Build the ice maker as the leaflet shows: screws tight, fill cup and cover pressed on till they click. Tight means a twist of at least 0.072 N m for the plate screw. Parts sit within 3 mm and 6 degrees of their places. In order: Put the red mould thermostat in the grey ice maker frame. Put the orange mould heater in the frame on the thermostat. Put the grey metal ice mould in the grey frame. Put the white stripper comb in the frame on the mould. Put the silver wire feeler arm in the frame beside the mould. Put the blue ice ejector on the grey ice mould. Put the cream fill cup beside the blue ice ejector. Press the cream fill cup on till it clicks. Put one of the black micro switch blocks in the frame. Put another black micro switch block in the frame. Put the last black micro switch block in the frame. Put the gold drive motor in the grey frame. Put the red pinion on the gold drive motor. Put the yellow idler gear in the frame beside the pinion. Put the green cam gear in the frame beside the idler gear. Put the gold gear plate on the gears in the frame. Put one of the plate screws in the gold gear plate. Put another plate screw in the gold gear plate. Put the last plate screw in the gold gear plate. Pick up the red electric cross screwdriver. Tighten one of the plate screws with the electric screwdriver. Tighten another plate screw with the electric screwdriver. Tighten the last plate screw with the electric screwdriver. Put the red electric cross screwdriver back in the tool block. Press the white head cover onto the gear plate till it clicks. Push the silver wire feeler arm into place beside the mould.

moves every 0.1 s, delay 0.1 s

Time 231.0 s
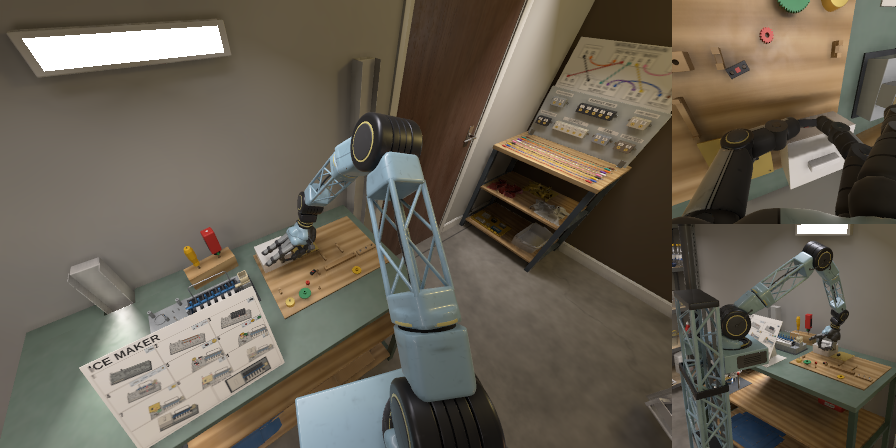C543 R457715425471595487416468456022t500509665i530625656m500554679r470627655e526562376

R502513499515474512500
R502512499513477512500
R501512500510480512500
R501510500508484510500
R502508501506487509500
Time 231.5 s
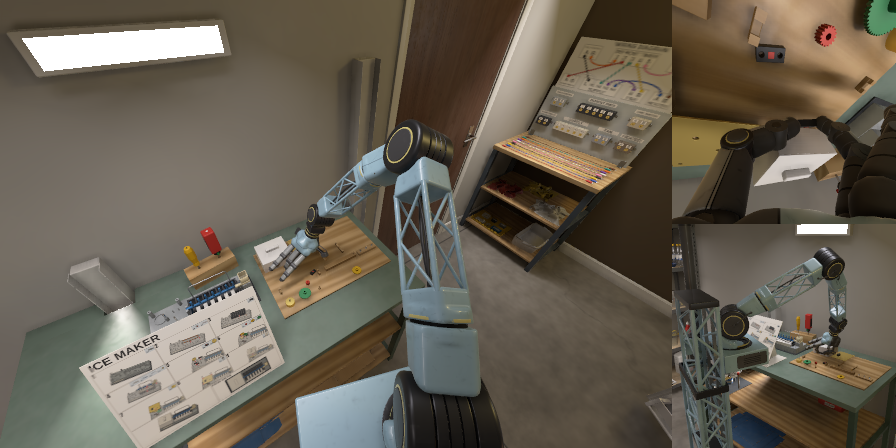C543 R457721425457590495450471419022t500509665i530625656m500554679r470627655e547571382

R501507500504491507500
R501506500502493505500
R500504500501495503500
R500502500501497502500
hold
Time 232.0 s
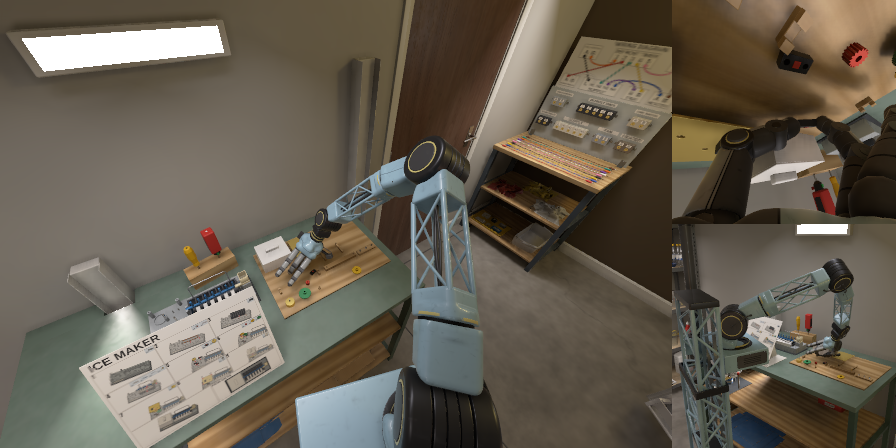C543 R457725425448585493467473410022t500509665i530625656m500554679r470627655e560582386

R501501500500500501500
hold
hold
hold
hold
